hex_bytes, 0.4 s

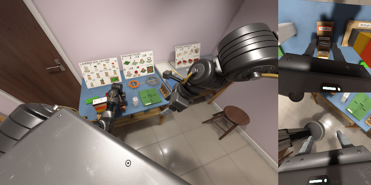R 120 357 224, -30 94 13, 39 0 92, 74. L -178 754 516, 0 100 2, -99 0 -14, 48. Base. Head 28 50. Camera 840, 0 77 64, 100 0 0

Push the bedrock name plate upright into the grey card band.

80080080080080080053A9D18327C28444B896E930800800800800800
